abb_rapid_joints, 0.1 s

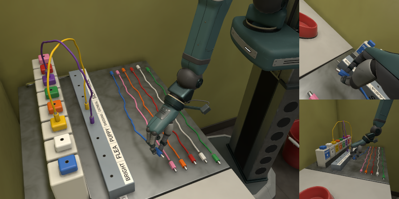R joints -35 51 112 -31 9, 523 354 102, 11 19 -98, 87 46 19, 3, tips 15 33 124, 16 58 125, 7 45 63. Torso joints 742. Base. Camera 636 862 726, -13 -76 -64, -99 16 1
MoveAbsJ [-35.5,51.1,111.6,-30.9,8.9], vmax, fine, tool0;
g_MoveTo 3.4;
Set_thumb [15.4,33.2,124.0];
Set_index [16.3,58.0,125.1];
Set_middle [6.7,45.2,63.0];
Set_torso [742.2];
Set_base [0.0,0.0,0.0];

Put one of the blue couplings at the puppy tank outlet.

MoveAbsJ [-35.1,49.2,112.7,-33.4,-0.5], vmax, fine, tool0;
g_MoveTo 0.0;
Set_thumb [16.3,43.6,121.0];
Set_index [17.7,48.2,121.8];
Set_middle [6.7,45.2,63.4];
